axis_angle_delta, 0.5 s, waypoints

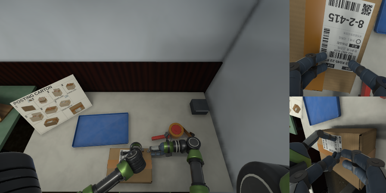R 299 -37 180, -2 74 -67, 0 -67 -74, 14, tips 0 -16 146, 12 15 147, -12 16 147. L 288 47 121, 0 0 -100, 100 10 0, 39, tips 0 28 144, 12 -29 146, -12 -27 146. Base. Head 0 55. Camera 102 0 1018, 57 0 -82, 0 -100 0

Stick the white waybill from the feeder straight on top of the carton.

right position: 0.1 0.0 0.0; rotation: 0.99 0.13 -0.04 0.3; thumb: 0.0 0.0 0.0; index: 0.0 0.1 0.0; middle: 0.0 0.0 0.0
left position: 0.1 0.7 2.8; rotation: 0.04 0.14 0.99 0.6; gripper: 4.4; thumb: 0.0 0.3 0.2; index: 0.0 -0.1 0.1; middle: 0.0 -0.4 0.1
base: 0.0 0.0 0.0
head: 0.1 0.0
